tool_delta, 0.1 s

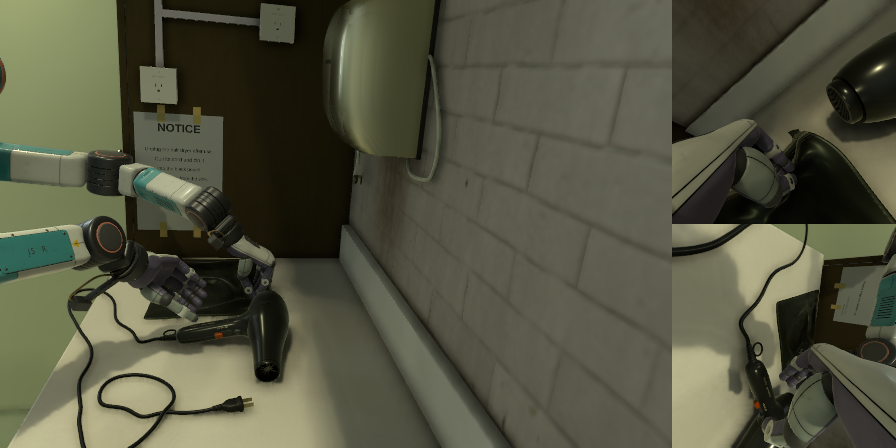R -228 424 825, 78 62 4, -21 20 96, 52, tips 15 14 122, 21 81 123, 4 81 123, -12 82 120, -28 83 106. L -139 480 1032, 0 100 0, -96 0 -28, 0, tips 15 -39 122, 21 -51 120, 4 -48 123, -13 -48 120, -28 -50 106. Camera 497, 2 28 96, 100 -8 0

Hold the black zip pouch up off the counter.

R500500500t500500500i500501500m500501500r500500500l500499500 L500500502500500500500t506460474i498521489m501514492r500500499
